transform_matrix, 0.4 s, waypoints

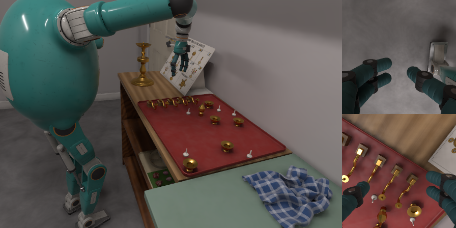R 446 -301 989, 2 1 -100, 97 25 2, 76, tips 0 -49 146, 12 44 146, -12 45 147. L 128 329 426, 1 0 -100, 0 -100 0, 20, tips 0 19 146, 12 -18 147, -12 -18 147. Base. Camera -338 -1010 1314, 64 60 -48, 71 -70 8
right matrix: -0.248 0.969 0.015 0.446 0.969 0.248 0.015 -0.301 0.011 0.018 -1.000 0.989; gripper: 0.076; thumb: 0.000 -0.049 0.146; index: 0.012 0.044 0.146; middle: -0.012 0.045 0.147
left matrix: 1.000 0.001 0.009 0.128 0.001 -1.000 0.003 0.329 0.009 -0.003 -1.000 0.426; gripper: 0.020; thumb: 0.000 0.019 0.146; index: 0.012 -0.018 0.147; middle: -0.012 -0.018 0.147
base: 0.000 0.000 0.000

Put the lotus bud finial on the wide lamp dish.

right matrix: -0.239 0.971 0.012 0.437 0.971 0.239 0.007 -0.406 0.004 0.013 -1.000 0.954; gripper: 0.060; thumb: 0.000 -0.040 0.146; index: 0.012 0.038 0.146; middle: -0.012 0.038 0.147
left matrix: 1.000 0.001 0.011 0.129 0.001 -1.000 0.003 0.330 0.011 -0.003 -1.000 0.427; thumb: 0.000 0.019 0.145
